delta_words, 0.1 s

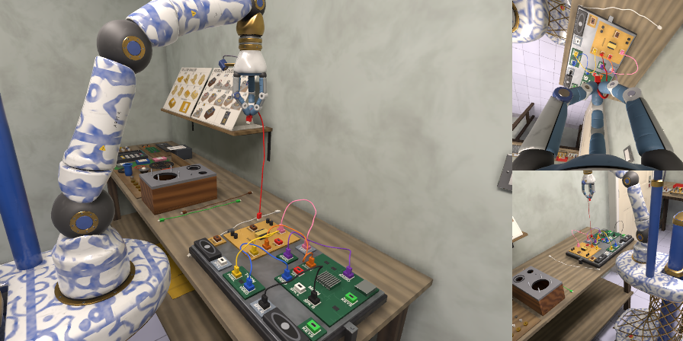R -13 101 794, 2 100 0, 89 -2 46, 2, tips 0 -8 147, 8 6 147, -7 4 146. Base. Camera 588, 1 33 95, 100 -2 0

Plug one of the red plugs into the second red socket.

R right 39 down 1 near 47 cw 2 tipright 1 close 2t500501500i498497498m501499500 B500500500
